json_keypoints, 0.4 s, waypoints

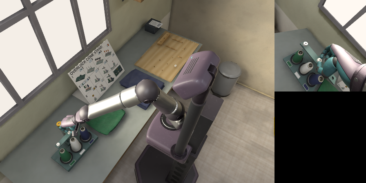R 505 387 224, 4 8 -100, 93 36 7, 5, tips 19 32 106, 18 60 108, 6 45 63, -10 43 56, -22 42 51. Base. Camera -122 676 1363, 32 -51 -79, -84 -54 1
{"arm": {"points": [500.5, 376.9, 343.4, 493.6, 382.2, 223.1, 516.7, 391.3, 224.7], "thumb": [18.7, 32.4, 106.3], "index": [18.1, 60.0, 107.7], "middle": [6.4, 44.6, 62.9], "ring": [-10.3, 43.1, 56.1], "little": [-22.3, 41.6, 51.5]}, "base": [0.0, 0.0, 0.000]}

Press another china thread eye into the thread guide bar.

{"arm": {"points": [499.2, 376.2, 332.3, 494.2, 382.0, 212.1, 512.7, 389.3, 213.4], "thumb": [20.1, 49.4, 97.2], "index": [22.2, 42.0, 96.0], "middle": [6.4, 44.6, 62.8], "ring": [-10.5, 43.3, 55.8], "little": [-22.0, 41.6, 51.8]}, "base": [0.1, -0.1, 0.000]}
